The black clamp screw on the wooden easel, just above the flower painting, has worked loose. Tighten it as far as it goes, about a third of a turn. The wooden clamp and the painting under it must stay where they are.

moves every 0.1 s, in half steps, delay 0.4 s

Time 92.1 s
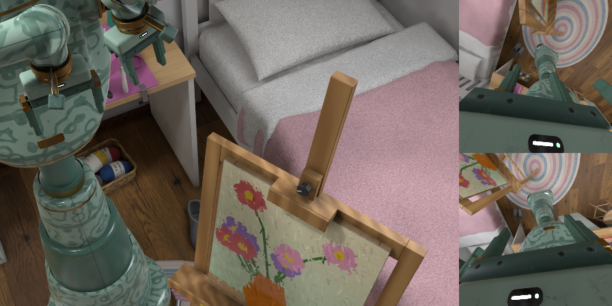C554 R428716428500600500412500453110e365661393 L466717455516599504439513422060e516681492

R500502502 L564532431478426462500e472460463
L562536432480420460500e462462443
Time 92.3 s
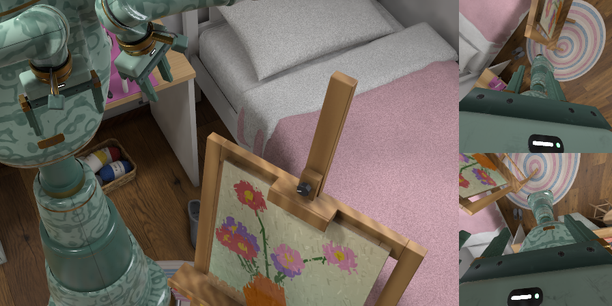C554 R428716428500600500412500453110e365661393 L472720447526596506464515408043e515680488

L560532438476422460500e460468444
L561530442472426459500e461478446
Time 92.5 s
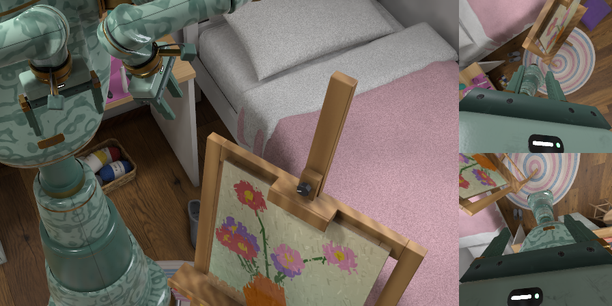C554 R427717427500600501411500455107e365662392 L479724440536593506490510401043e513677486

L561530446470430457500e462490443
L559530450468432457500e462498443
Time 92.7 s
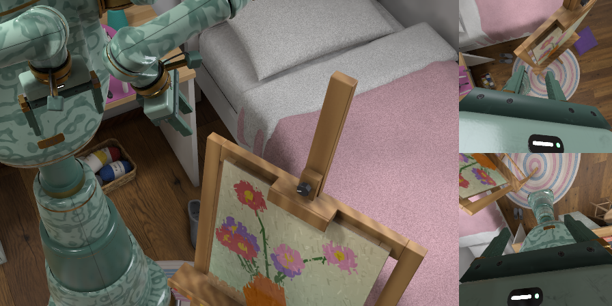C554 R428716428500600501411501453110e365662393 L486727432546588512520502402043e509674480

L560530454465434455500
L560530458465436453500e460518442
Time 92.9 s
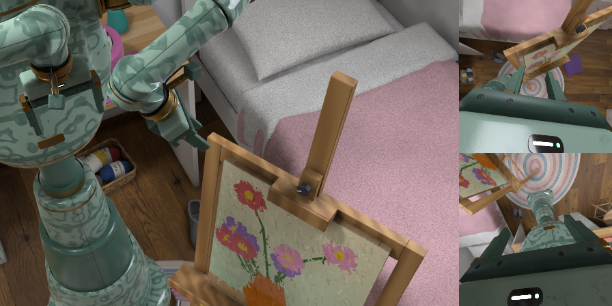C554 R428716428500600500412501453110e365662393 L493731426555582517546488412043e505672474

L558528460465440453500e458524442
L557526464465444449500e458532444
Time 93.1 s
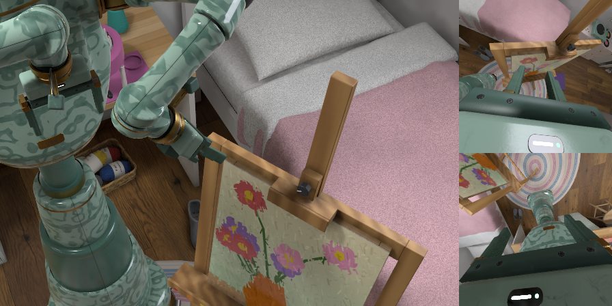C554 R428716428500600500412500453110e365661393 L501734419563573525567465434043e502673467

L557526468467446447500e452536444
L558526472466450445500
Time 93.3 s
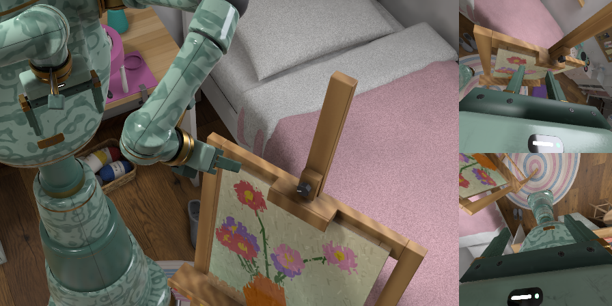C554 R428716428500600500412500453110e365661393 L506737416567567531572450451043e498675461

L556524476464454441500
L553524483466460443500
